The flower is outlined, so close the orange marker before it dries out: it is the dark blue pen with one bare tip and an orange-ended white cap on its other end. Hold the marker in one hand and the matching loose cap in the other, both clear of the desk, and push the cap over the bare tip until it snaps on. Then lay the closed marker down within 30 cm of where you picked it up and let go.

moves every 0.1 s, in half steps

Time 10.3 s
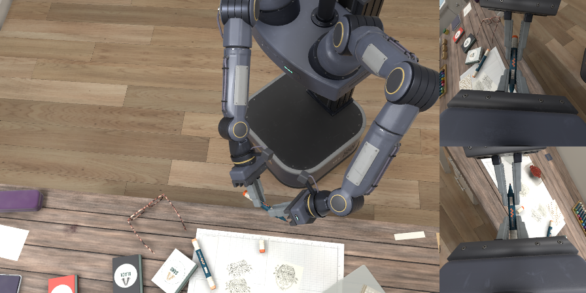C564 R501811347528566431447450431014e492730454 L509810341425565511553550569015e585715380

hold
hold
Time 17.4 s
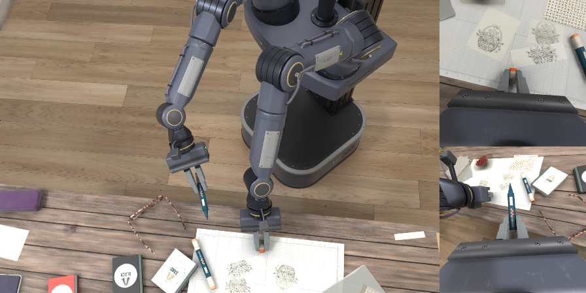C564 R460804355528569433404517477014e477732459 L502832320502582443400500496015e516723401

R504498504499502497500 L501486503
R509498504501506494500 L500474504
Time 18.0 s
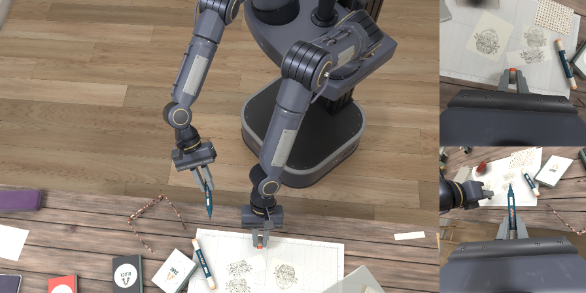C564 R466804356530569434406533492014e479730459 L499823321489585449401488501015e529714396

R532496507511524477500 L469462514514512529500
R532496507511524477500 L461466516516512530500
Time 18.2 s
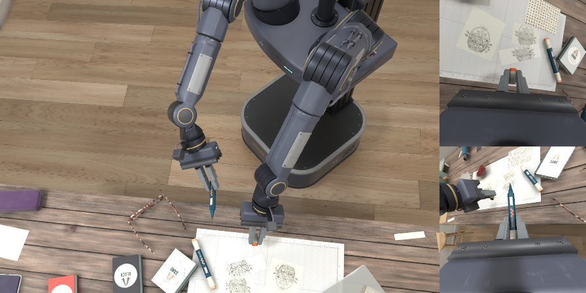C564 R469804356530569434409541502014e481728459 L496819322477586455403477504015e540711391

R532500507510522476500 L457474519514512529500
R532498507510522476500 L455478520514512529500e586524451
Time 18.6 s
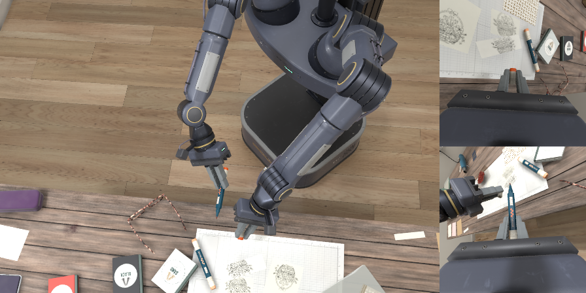C564 R476804357530569435420556522014e485724459 L486815325455583467411456509015e559714382

R534500508510522476500 L451488523516514530500e570564452
R532498507510522476500 L451486523514512529500e564572456
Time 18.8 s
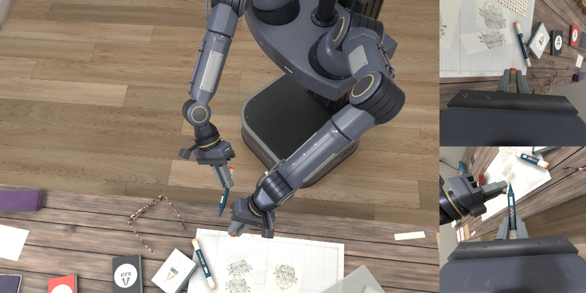C564 R479804358531569435425560528014e487723459 L482814327447581473415448510015e566720377

R530496506511520478500 L455486520514510527500e553572464
R526498506510520480500 L460488518513510524500e542574469
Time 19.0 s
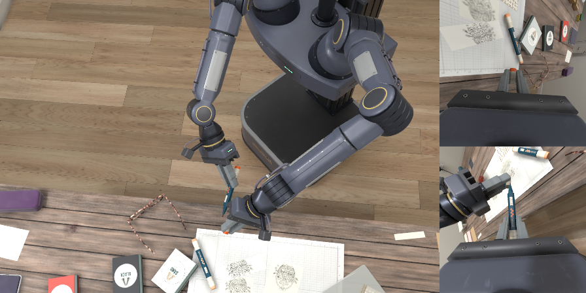C564 R483804358532569435435566538014e489722459 L476813329437575480422438510015e572727373

R518498504505514485500 L471490514509508518500e528560478
R512498504503508490500 L483492512505504512500
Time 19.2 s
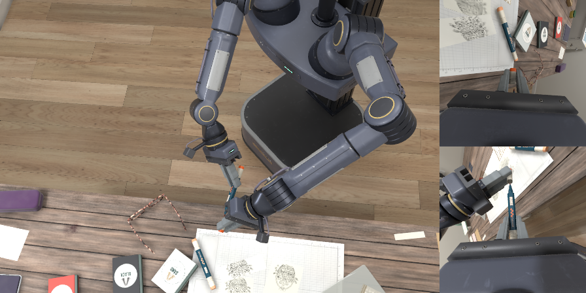C564 R484804358532569435439568542014e490721459 L474812330433573484426434510015e576734371

L492494507
R503498504
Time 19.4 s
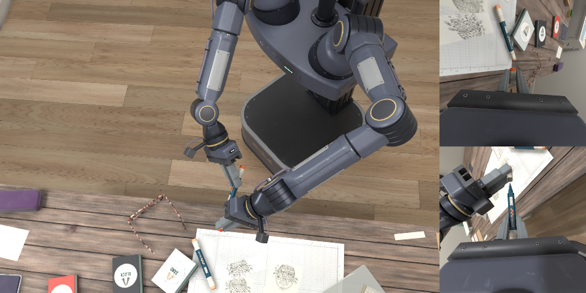C564 R485804359532569435442569543014e490721459 L473812330431571485427432510015e577735370

hold
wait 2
L503496508
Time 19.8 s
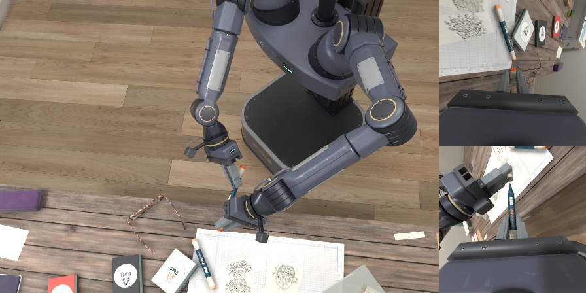C564 R485804359532569435441569543014e490721459 L473812331431571485427432510015e577735370

L505494513
L506492519
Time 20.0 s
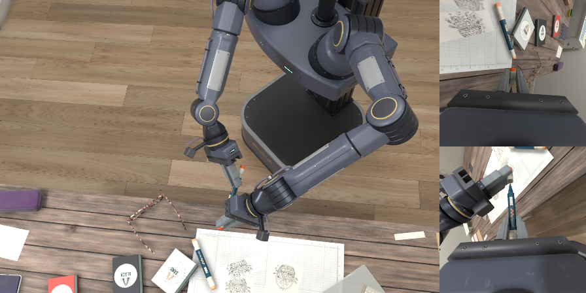C564 R485804359532569435441569543014e490721459 L473811332431571485427432510015e577734371

L509492522
L510492525
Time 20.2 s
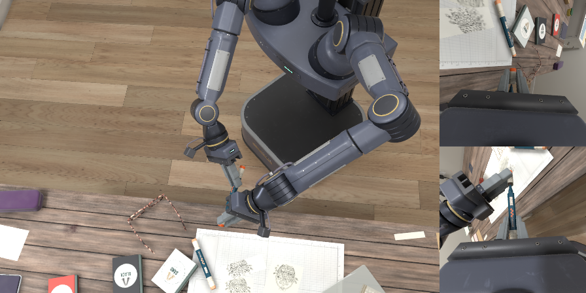C564 R485804359532569435441569543014e490721459 L474811334431571485427432510015e578732371

L510492525
L511490523
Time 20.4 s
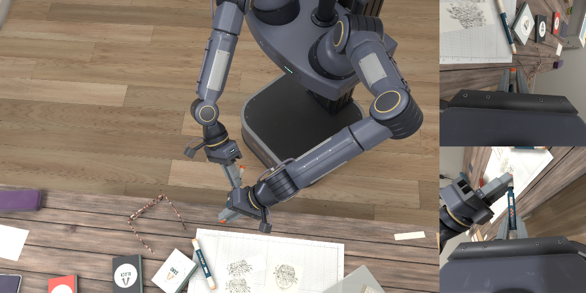C564 R485804359532569435441569543014e490721459 L475810337431571485427432510015e579730372

L511492523
L510492525
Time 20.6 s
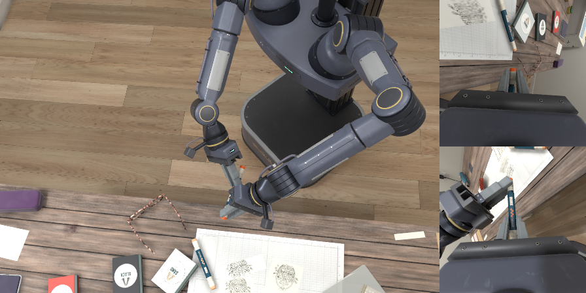C564 R485804359532569435441569543014e490721459 L476809339431571485427432510015e579728373

L509492527
L508490529
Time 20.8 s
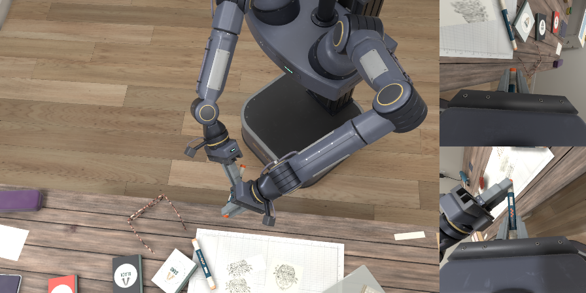C564 R486803359533569435441569543014e490721459 L477809340431571483427432510015e580726374

L508490533
L506490537
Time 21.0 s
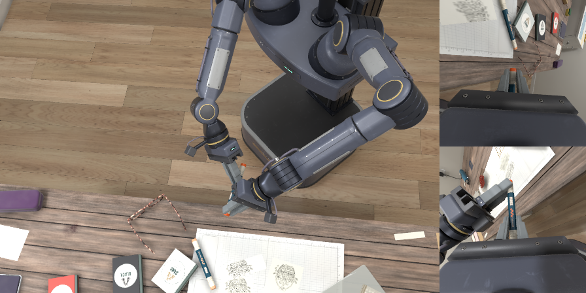C564 R486803360534568436441569542014e490720459 L478808341432571482427432510015e579724375

L506490537
L505492536504506500500
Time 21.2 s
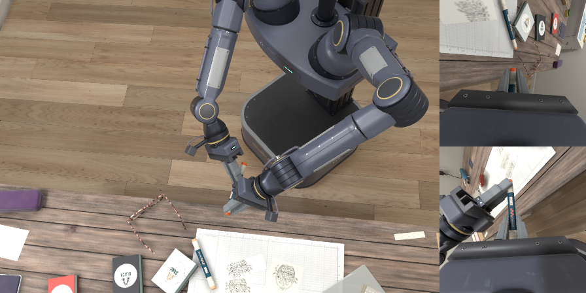C564 R487803361535568436441569542015e490720460 L479808341432570481427432510015e579722376

R488504488
hold
hold
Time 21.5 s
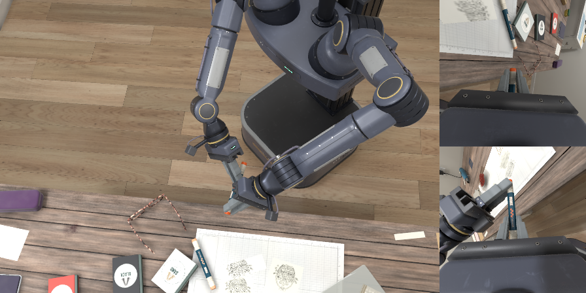C564 R487803361535569436441569542014e490720460 L479808341431570481428432510015e579722376

L499496524
L496498518
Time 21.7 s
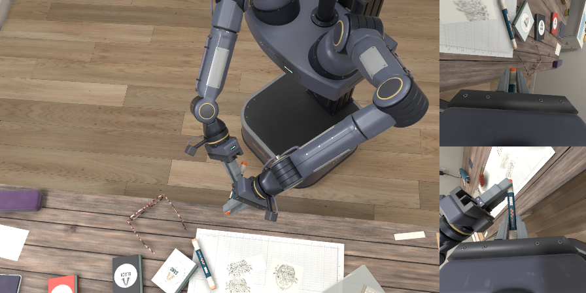C564 R486803361535569436441569542014e490720460 L478808341431570481428432510015e579723376

L494500508
L492502498
